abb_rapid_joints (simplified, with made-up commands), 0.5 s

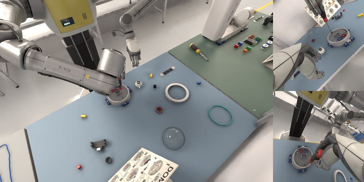R joints 94 31 -101 63 -34 81 69, 593 2 200, 0 -2 -100, -84 55 -1, 26, tips 15 28 134, 25 69 135, 7 70 135, -11 65 132. L joints 85 67 -104 142 -148 65 -79, 432 192 94, 0 0 -100, -98 20 0, 42, tips 14 -22 134, 26 -80 135, 7 -80 135, -11 -44 71. Torso joints 780. Base. Camera 1014 -154 705, -50 31 -81, 57 82 -4
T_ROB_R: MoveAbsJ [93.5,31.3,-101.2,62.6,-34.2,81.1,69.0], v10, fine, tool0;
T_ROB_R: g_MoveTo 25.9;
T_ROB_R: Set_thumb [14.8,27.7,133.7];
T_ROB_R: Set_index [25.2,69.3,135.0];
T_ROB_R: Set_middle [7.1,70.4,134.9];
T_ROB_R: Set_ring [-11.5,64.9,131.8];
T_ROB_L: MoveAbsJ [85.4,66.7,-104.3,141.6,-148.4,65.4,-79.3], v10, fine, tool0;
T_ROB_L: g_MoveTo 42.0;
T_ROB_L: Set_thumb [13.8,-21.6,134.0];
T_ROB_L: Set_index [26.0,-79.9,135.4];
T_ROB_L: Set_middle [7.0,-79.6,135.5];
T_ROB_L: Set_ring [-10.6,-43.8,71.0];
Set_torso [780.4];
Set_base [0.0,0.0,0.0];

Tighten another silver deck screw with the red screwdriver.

T_ROB_R: MoveAbsJ [100.2,46.6,-112.3,92.5,-36.5,28.1,126.6], v300, fine, tool0;
T_ROB_R: g_MoveTo 11.0;
T_ROB_R: Set_thumb [8.8,45.8,128.7];
T_ROB_R: Set_index [23.3,58.5,132.5];
T_ROB_R: Set_middle [6.7,64.5,132.9];
T_ROB_L: MoveAbsJ [85.4,66.8,-104.3,141.5,-148.3,65.2,-79.4], v10, fine, tool0;
T_ROB_L: g_MoveTo 41.8;
T_ROB_L: Set_thumb [14.0,-21.6,134.1];
T_ROB_L: Set_index [26.0,-79.4,135.3];
T_ROB_L: Set_middle [7.0,-79.1,135.4];
T_ROB_L: Set_ring [-10.7,-43.8,71.1];
Set_base [0.1,0.1,0.0];
